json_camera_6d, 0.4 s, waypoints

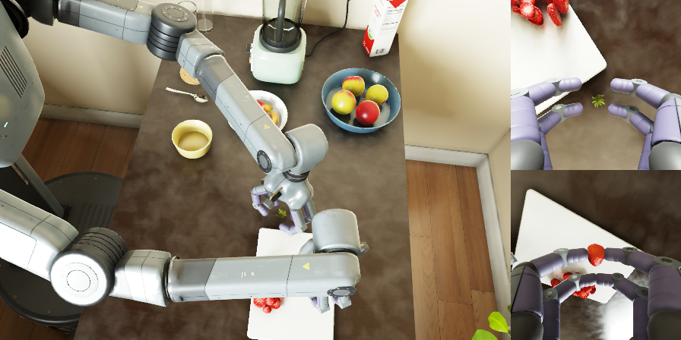R 137 261 1016, -1 55 83, 40 77 -51, 18, tips 23 -19 156, 22 19 156, -22 7 157, -22 -7 157. L 58 119 1144, -16 63 76, -74 -58 33, 40, tips 22 29 156, 22 -30 156, -22 -29 156, -22 30 156. Camera 1068, 2 -52 -86
{"right": {"position": [0.137, 0.261, 1.016], "rotation": [0.918, -0.325, 0.227, 0.396, 0.767, -0.505], "gripper": 0.018, "thumb": [0.023, -0.019, 0.156], "index": [0.022, 0.019, 0.156], "middle": [-0.022, 0.007, 0.157], "ring": [-0.022, -0.007, 0.157]}, "left": {"position": [0.058, 0.119, 1.144], "rotation": [-0.647, 0.509, -0.568, -0.745, -0.582, 0.327], "gripper": 0.040, "thumb": [0.022, 0.029, 0.156], "index": [0.022, -0.030, 0.156], "middle": [-0.022, -0.029, 0.156], "ring": [-0.022, 0.030, 0.156]}}

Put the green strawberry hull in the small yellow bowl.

{"right": {"position": [0.137, 0.260, 1.016], "rotation": [0.918, -0.325, 0.227, 0.396, 0.767, -0.505], "gripper": 0.003, "thumb": [0.022, -0.014, 0.153], "index": [0.026, 0.011, 0.152], "middle": [-0.022, -0.002, 0.151], "ring": [-0.022, 0.002, 0.152]}, "left": {"position": [0.054, 0.126, 1.163], "rotation": [-0.647, 0.508, -0.568, -0.744, -0.582, 0.328], "gripper": 0.040, "thumb": [0.022, 0.029, 0.156], "index": [0.022, -0.030, 0.156], "middle": [-0.022, -0.029, 0.156], "ring": [-0.022, 0.030, 0.156]}}
